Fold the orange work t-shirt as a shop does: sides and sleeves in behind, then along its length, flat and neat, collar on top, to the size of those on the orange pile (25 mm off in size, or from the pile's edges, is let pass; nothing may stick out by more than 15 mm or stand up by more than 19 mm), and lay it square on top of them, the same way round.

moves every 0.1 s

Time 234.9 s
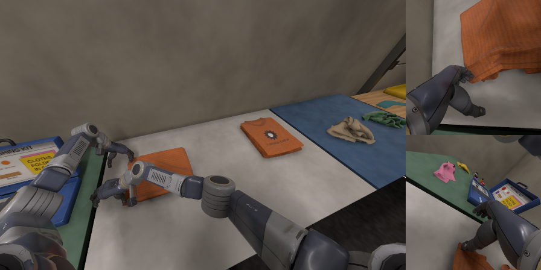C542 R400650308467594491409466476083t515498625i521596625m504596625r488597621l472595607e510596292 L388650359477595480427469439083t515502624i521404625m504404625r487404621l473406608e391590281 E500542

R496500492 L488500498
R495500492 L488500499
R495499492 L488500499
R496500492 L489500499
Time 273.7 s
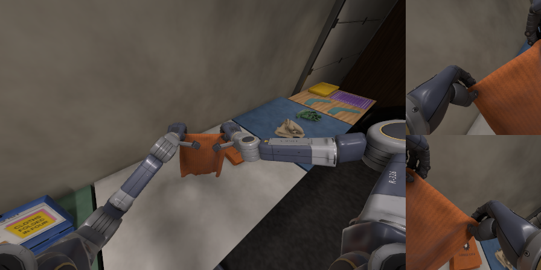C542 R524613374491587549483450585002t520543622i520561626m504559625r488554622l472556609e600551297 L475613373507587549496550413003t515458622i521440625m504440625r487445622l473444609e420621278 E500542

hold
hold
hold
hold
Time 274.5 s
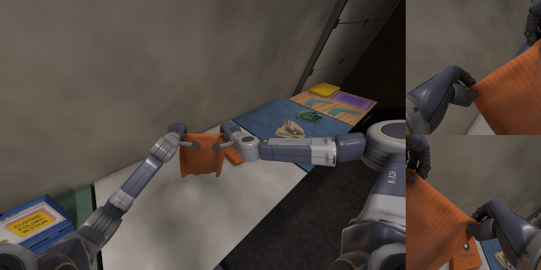C542 R524613374491587549483450585002t520543622i520561626m504559625r488554622l472556609e601551297 L476613374508587550496550413003t515458622i521440625m504440625r487445622l473444609e421621278 E500542

B508477510
B509472513
B511468515
B513463516
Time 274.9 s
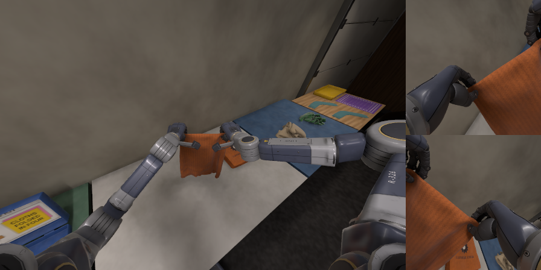C542 R524613374491587549483450585002t520543622i520561626m504559625r488554622l472556609e600551297 L475613374507587549496550413003t515458622i521440625m504440625r487445622l473444609e420621278 E500542

B515459518
L500499499 B516455521
B518451523
L501499499 B519447524
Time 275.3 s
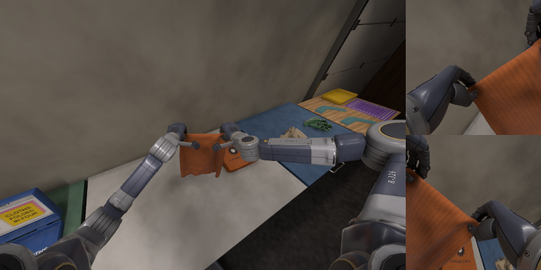C542 R524613374491587549483450585002t520543622i520561626m504559625r488554622l472556609e600551297 L475613374507587549496550413003t515458622i521440625m504440625r487445622l473444609e421621278 E500542

B520444525
B521441527
B522439528
B523437529
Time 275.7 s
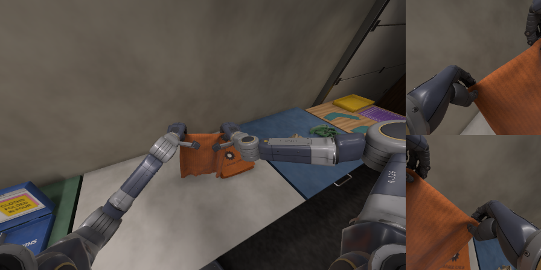C542 R524613374491587549483450585002t520543622i520561626m504559625r488554622l472556609e600551297 L475613374507587550496550413003t515458622i521440625m504440625r487445622l473444609e420621278 E500542

R500499499 B524435530
B525434530
B525433530
B524433530
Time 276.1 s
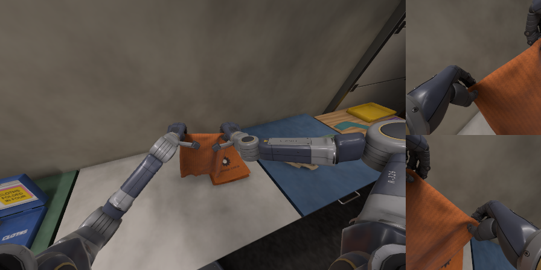C542 R524613374491587549483450585002t520543622i520561626m504559625r488554622l472556609e600551297 L475613374507587550496550413003t514458622i521440625m504440625r487445622l473444609e420621278 E500542

Ri500484495 B524433531
B524434530
Rm500493497r500499500 B524435530
R499499499500499500500i499484494 B523436529
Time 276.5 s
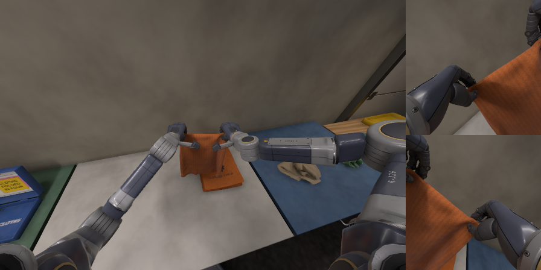C542 R524613374491587549483450585002t520543622i521561626m504559625r488554622l472556609e602551299 L475613374507587550496550413003t514458622i521440625m504440625r487445622l473444609e423621278 E500542

Rt498518492l500499500 B523438528
B522440527
B521443526
Rm501493497 B519446525
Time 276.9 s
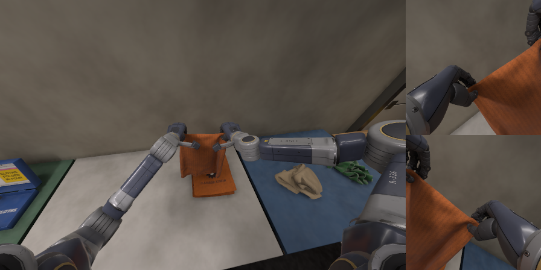C542 R524613374490587549482450585002t520543622i521561626m504558625r488554622l472555609e599551296 L475613373507587549495550413003t514458622i521440625m504440625r487445622l473444609e419621277 E500542

R498499498r500499500 B518450523
B517453522
B515457520
B514462518
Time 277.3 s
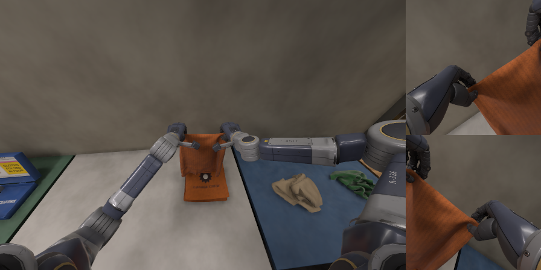C542 R524613374490587549482450585001t521543622i521561626m504558625r488553622l472555609e599551296 L475613373507587549496550413003t514458622i521440625m504440625r487445622l473444609e419621277 E500542

B512466515
B510471513
B508476511
B507481508
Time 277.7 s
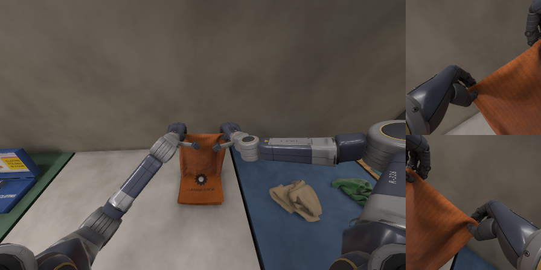C542 R523613373490587548482451585001t521543622i521561626m504558625r488553622l472555609e599551296 L475613373507587549495550413003t514458622i521441625m504440625r487445622l473444609e419621277 E500542

B505486506
B503492504
hold
hold
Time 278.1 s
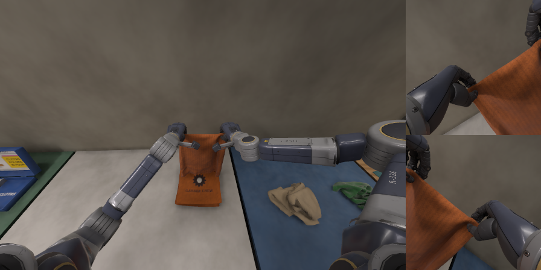C542 R523613373490587549482450585001t521543622i521561626m504558625r488553622l472555609e599551296 L475613373507587549495550413003t514458622i521441625m504440625r487445622l473444609e419621277 E500542

hold
hold
hold
hold
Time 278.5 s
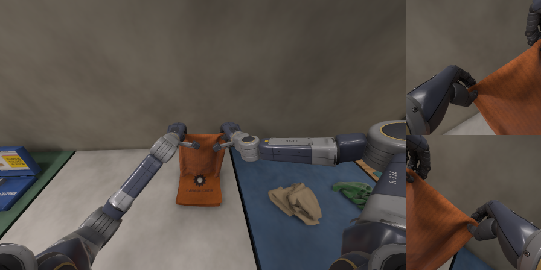C542 R524613374490587549482450585001t521543622i521561626m504558625r488553622l472555609e600551297 L475613373507587550496550413003t514458622i521441625m504440625r487445622l473444609e420621278 E500542

hold
hold
hold
hold
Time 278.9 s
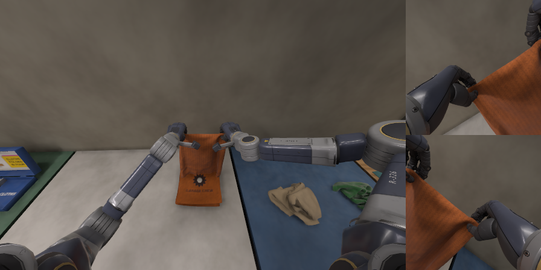C542 R524613374490587549482450585001t521543622i521561626m504558625r488553622l472555609e600551296 L475613373507587549496550413003t514458622i521441625m504440625r487445622l473444609e420621277 E500542

hold
hold
hold
hold
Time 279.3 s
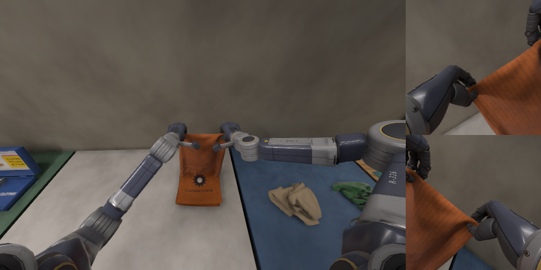C542 R524613374490587549482450585001t521543622i521561626m504558625r488553622l472555609e600551296 L475613373507587549496550413003t514458622i521441625m504440625r487445622l473444609e420621277 E500542

hold
hold
hold
hold
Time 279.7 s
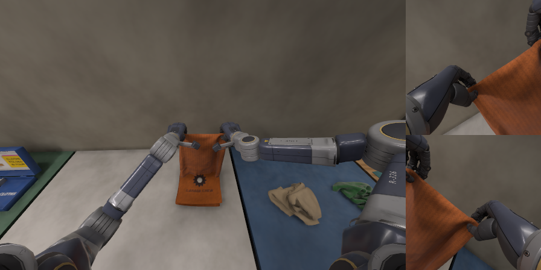C542 R524613374490587549482450585001t521543622i521561626m504558625r488553622l472555609e600551296 L475613373507587549496550413003t514458622i521441625m504440625r487445622l473444609e420621277 E500542

hold
hold
hold
R499499501 L499499501501500500500
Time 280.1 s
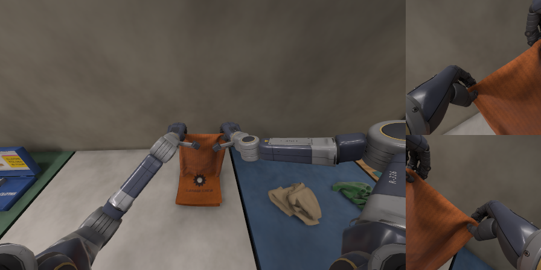C542 R524613374490587549482450585001t521543622i521561626m504558625r488553622l472555609e600551296 L475613374507587550496550413003t514458622i521441625m504440625r487445622l473444609e420621277 E500542

R499499504501500500500 L499499504
R499500506502500500500 L499500506502500500500
R499500507 L499500507
R499500507502500500500 L499500507502500500500
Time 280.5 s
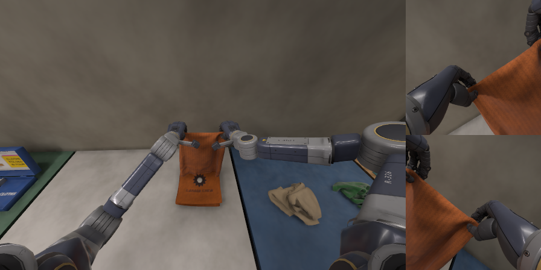C542 R523613377490586550483449584001t521543622i521561626m504558625r488553622l472555609e599553297 L475614377507586551495552415003t514458622i521441625m504440625r487445622l473444609e420620278 E500542

R499499508 L498499508502500500500
R499499509502500500500 L498499509502500500500
R498499510503500500500 L498499510503500500500
R498500511503500500500e493504506 L498499510503500499500
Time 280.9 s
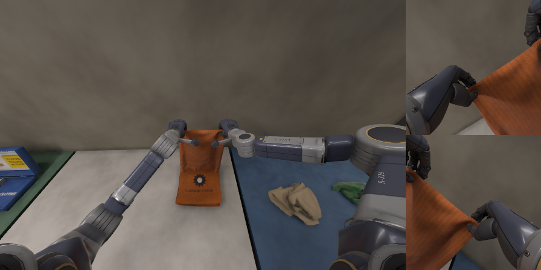C542 R523614382490584553483446582001t521543622i521561626m504558625r488553622l472555609e598555299 L474614382507584554495555416003t514458622i521441625m504440625r487445622l473444609e420619279 E500542

R499500511503500500500e494503505 L498499511503500499500
R499499512503500500500e494506505 L498499512503500500500
R498499513503500500500 L499500513503499500500
R499499514503500500500 L499500513503499500500
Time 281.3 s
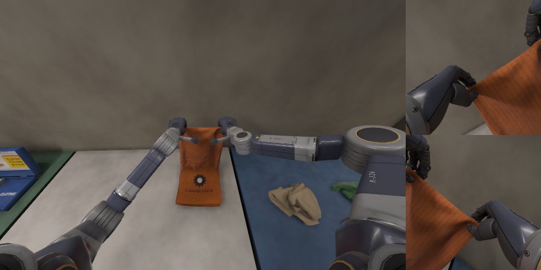C542 R522614388491582557483443580001t521543622i521561626m504558625r488553622l472555609e596558301 L474614388507582557496558419003t514458622i521441625m504440625r487445622l473444609e421618281 E500542

R499500513503500500500 L498500513503500500500
R498499514504500500500 L498499514504500500500
R498500515504500500500 L498499515504500500500
R498500515503499500500 L497500515504500500500
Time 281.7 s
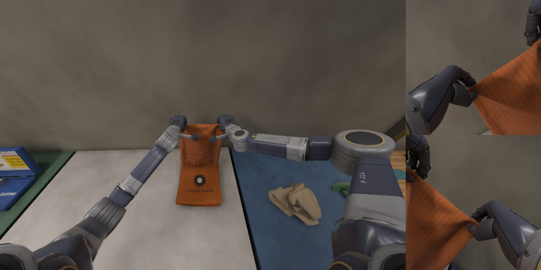C542 R522614395490579560482439577001t521543622i521561626m504558625r488553622l472555609e593562302 L473614395507579561495562421003t514458622i521441625m504440625r487445622l473444609e422617283 E500542

R498500515503499500500e492507505 L497500515504500500500
R498499516504500500500e490507506 L498499515504500500500e501494510
R498499516504500500500 L498499516503499500500
R498499515504500500500 L498499516503499500500
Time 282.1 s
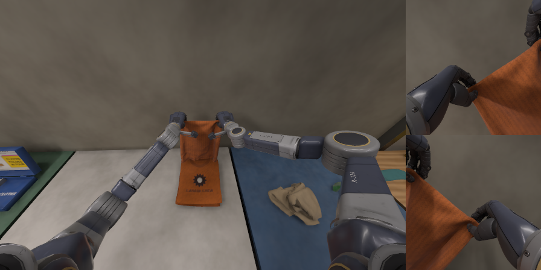C542 R521614403490576564482435574001t521543622i521561626m504558625r488553622l472555609e590565304 L472614403507576565496565424003t514458622i521441625m504440625r487445622l473444609e423615287 E500542

R498500515504500500500 L498500515504500500500
R498500516504500500500 L498500515504500500500
R499500515504500500500 L498499515504500500500
R498499515503500500500e488508505 L498499515504500500500
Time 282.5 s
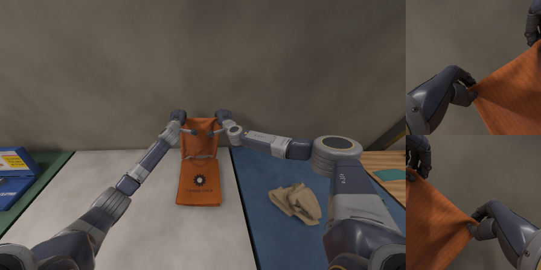C542 R520614410490573568482432571001t521543622i521561626m504558625r488553622l472555609e586570306 L471614409507572569495569428003t514458622i521440625m504440625r487445622l473444609e425613290 E500542

R498499515503500500500e486507506 L498500514504500500500
R498499514504500500500e486509505 L498500514503500500500
R498499514504500500500 L498499514503500500500
R499499513503500500500 L498499513504499500500
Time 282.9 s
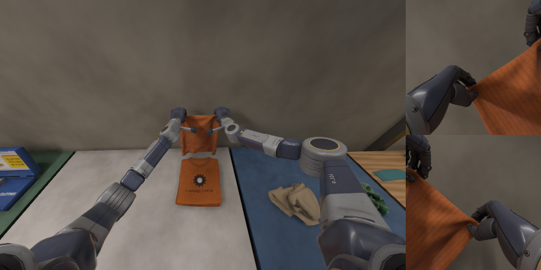C542 R519615418490569571482428567001t521543622i521561626m504558625r488553622l472555609e581573308 L471615417507569572495573431003t514458622i521440625m504440625r487445622l473444609e429611293 E500542

R499499513503500500500 L498499512504499499500
R499499512503500500500 L498498512503500499500
R498499511503500500500 L498498511503500500500
R499499510503500500500 L497498510503500500500
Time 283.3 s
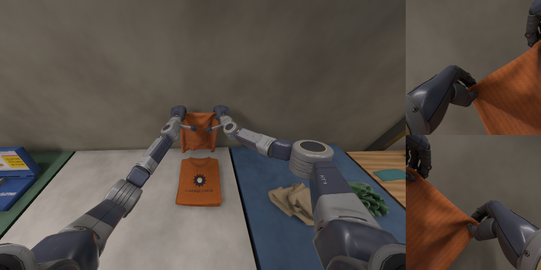C542 R518615424490567574481426564001t521543622i521561626m504558625r488553622l472555609e575577309 L470615423507565575496576435003t514458622i521440625m504440625r487445622l473444609e434610295 E500542

R499499509503500500500 L498500509503500500500
R499499509503500501500 L498498509
R499499508 L499498507502499500500
R499498507502500500500 L498497506503499500500
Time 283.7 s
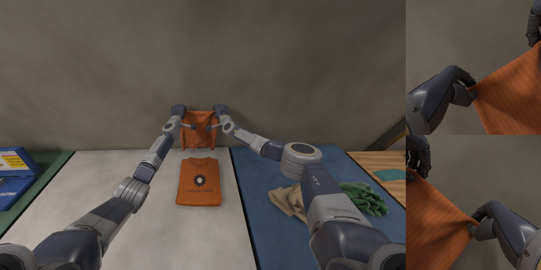C542 R518615429490564576482424562001t521543622i521561626m504558625r488553622l472555609e570581310 L469615428507563577496578437003t514458622i521440625m504440625r487445622l473444609e441609297 E500542

R499498505 L499499505
R499499504502500500500 L499498504502500500500
R499498503 L500497502
R499498500501500500500 Le503496504
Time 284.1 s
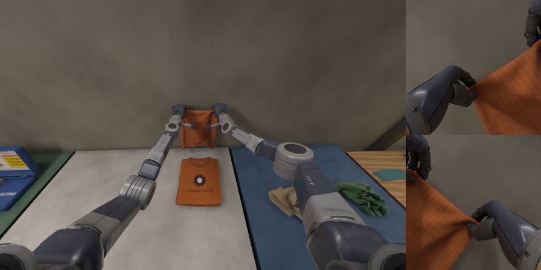C542 R518615432490563577482423561001t521543622i521561626m504558625r488553622l472555609e565582310 L469615431507562578496579438003t514458622i521440625m504440625r487445622l473444609e446607299 E500542

hold
L500497496
hold
hold
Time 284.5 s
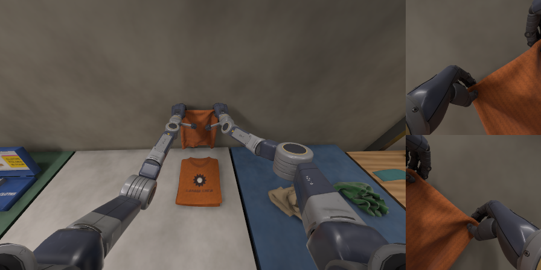C542 R518615432490562577482422560001t521543622i521561626m504558625r488553622l472555609e565582311 L469615431507561579496579439003t514458622i521440625m504440625r487445622l473444609e447607299 E500542

hold
hold
hold
R500497496
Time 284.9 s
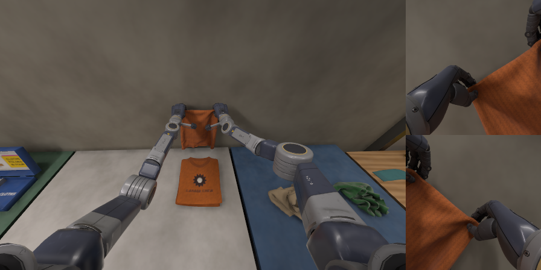C542 R518615432490563577482422560001t521543622i521561626m504558625r488553622l472555609e565582311 L469615431507561579496579439003t514458622i521440625m504440625r487445622l473444609e447607299 E500542

hold
hold
hold
hold
hold
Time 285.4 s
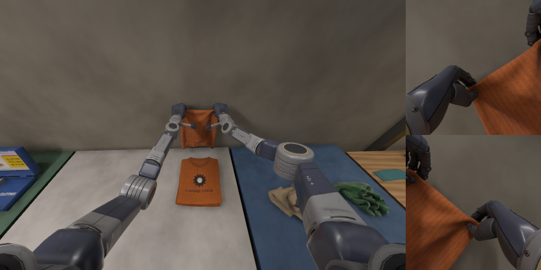C542 R518615432490562577482422560001t521543622i521561626m504558625r488553622l472555609e566582311 L469615431507561579496579439003t514458622i521440625m504440625r487445622l473444609e447607299 E500542

hold
hold
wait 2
R500499497 L500498496
R500504497e496504501 L500503496e500505501
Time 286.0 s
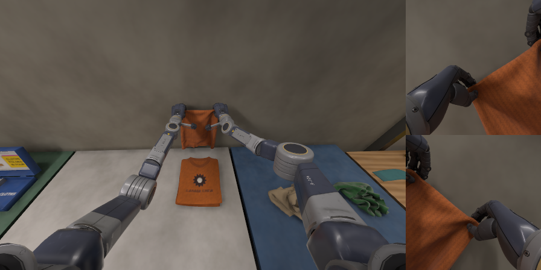C542 R518615432490562577482422560001t521543622i521561626m504558625r488553622l472555609e566582311 L469615431507561579496579439003t514458622i521440625m504440625r487445622l473444609e447607299 E500542

R500512497e496512501 L499511496e501513501
R500519497e495520501 L500519497e497517502
R500524498e494524500 L500523497e493517503
R499523497e494523500 L499522497e495518502
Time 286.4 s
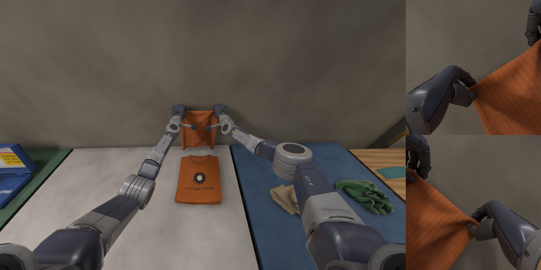C542 R518616432490563577482422560001t521543622i521561626m504558625r488553622l472555609e565582311 L469617431507561579496579439003t514458622i521440625m504440625r487445622l473444609e445607299 E500542

R499519497e496520501 L500519497e498518502
R500517497e497520501 L500517496e499519502
R501517497e497521500 L500517496e500519501
R501514497e499519501 L500513496e505520500
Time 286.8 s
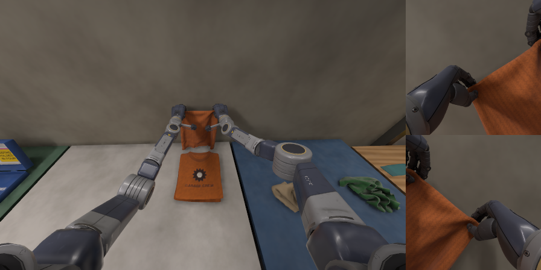C542 R518616432490562577482422560001t521543622i521561626m504558625r488553622l472555609e565582311 L469617431507561579497579439003t514458622i521440625m504440625r487445622l473444609e445607299 E500542

R500506497e500511501 L501505497e507514500
L501499497
hold
L499497495
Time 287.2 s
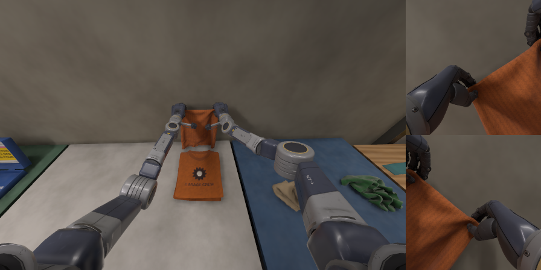C542 R518614432490562577482422560001t521543622i521561626m504558625r488553622l472555609e566581311 L469615432507561579496579439003t514458622i521440625m504440625r487445622l473444609e447607299 E500542

hold
R500499497
hold
hold
R500499496 L500498495
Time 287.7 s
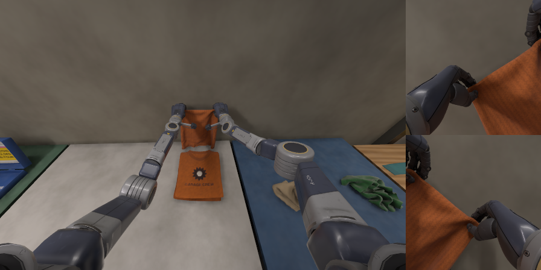C542 R518615432490563577482422560001t521543622i521561626m504558625r488553622l472555609e566581311 L469615431507561579496579439003t514458622i521440625m504440625r487445622l473444609e447607299 E500542

R500500495 L500498494500501501500
R501501494501501500500 L500498492
R501501493 L500498492
R500501492500500500500 L500499491
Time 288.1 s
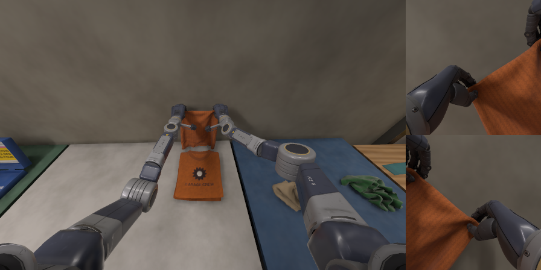C542 R518616430490562578482422560001t521543622i521561626m504558625r488553622l472555609e567582310 L469616430507561579495579439003t514458622i521440625m504440625r487445622l473444609e448609297 E500542

R501501491 L500500490
R500502491 L500500489
R500502491 L499499489e495505495
R500501490 L499500489
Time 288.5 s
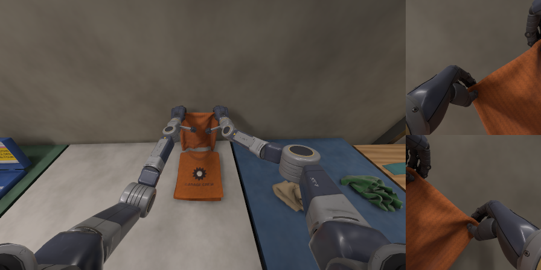C542 R518617427490562578482422560001t521543622i521561626m504558625r488553622l472555609e570583309 L469617427507561579495579439003t514458622i521440625m504440625r487445622l473444609e446612295 E500542

R500501489 L500500488
R501501488 L500501487
R501502488 L500501487
R501502487 L499501487
